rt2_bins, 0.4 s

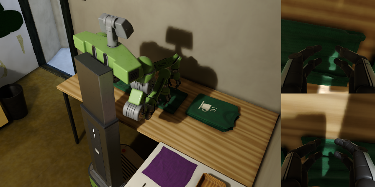R 374 -96 84, -1 -1 -100, -34 94 0, 30, tips 18 -23 146, 18 23 147, -18 22 147, -18 -23 147. L 572 -19 84, 0 0 -100, 34 -94 0, 30, tips 18 23 147, 18 -23 146, -18 -23 147, -18 23 146. Base. Camera -665 -1022 1305, 51 58 -64, 75 -66 0

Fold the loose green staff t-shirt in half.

0 128 127 128 128 128 128 194 128 128 128 128 128 128 128 128 128 128 128 128 128 127 128 128 128 128 194 128 128 128 128 128 128 128 128 128 128 128 128 172 109 108
